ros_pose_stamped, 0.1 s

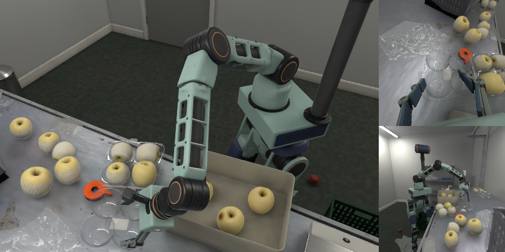R 604 295 100, 49 -39 -77, -21 -92 34, 96. Camera 575 754 845, -22 -70 -68, -95 30 0
pose: {position: {x: 0.6040, y: 0.2947, z: 0.1003}, orientation: {x: 0.941, y: -0.053, z: 0.274, w: 0.194}}
gripper: {position: 0.0962}

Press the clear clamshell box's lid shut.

pose: {position: {x: 0.6197, y: 0.3306, z: 0.0963}, orientation: {x: 0.922, y: -0.097, z: 0.288, w: 0.240}}
